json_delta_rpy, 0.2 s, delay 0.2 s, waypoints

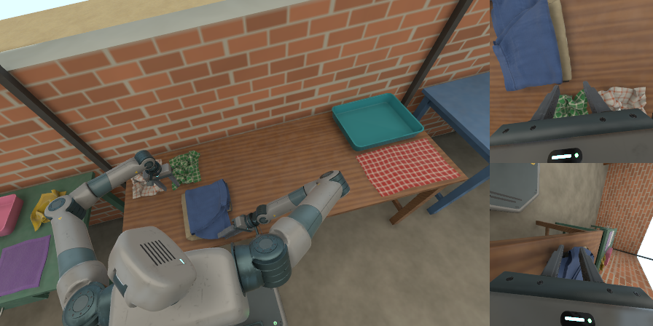R 336 -65 42, 0 84 -54, 1 54 84, 39. L 629 145 162, 0 -7 -100, -2 100 -7, 60. Base. Camera -53 -218 1198, 56 -4 -83, -23 -97 -11

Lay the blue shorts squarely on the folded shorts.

{"right": {"position": {"x": 0.5, "y": 1.3, "z": -1.8}, "rotation": {"roll": 0.0, "pitch": -0.1, "yaw": -0.2}}, "left": {"position": {"x": -0.1, "y": 0.0, "z": 0.0}, "rotation": {"roll": -0.6, "pitch": 0.0, "yaw": 0.0}}, "base": {"forward": 0.0, "left": 0.8, "turn_left": 0.0}}
